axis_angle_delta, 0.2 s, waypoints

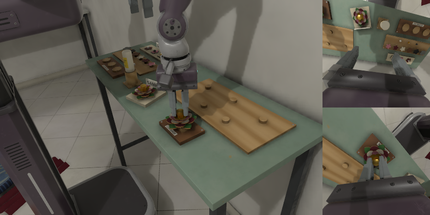R 271 -342 65, 0 1 -100, -80 60 0, 19. L 350 -23 257, 0 0 -100, 0 100 0, 94. Base. Camera -4 -791 423, 37 75 -55, 86 -50 -11

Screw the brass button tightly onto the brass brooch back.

right position: 0.0 0.0 -0.1; rotation: 0.00 0.01 -1.00 28.6; gripper: 0.0
left position: 0.0 0.0 0.0; rotation: -0.66 -0.75 0.05 0.1
base: 0.0 0.0 0.0
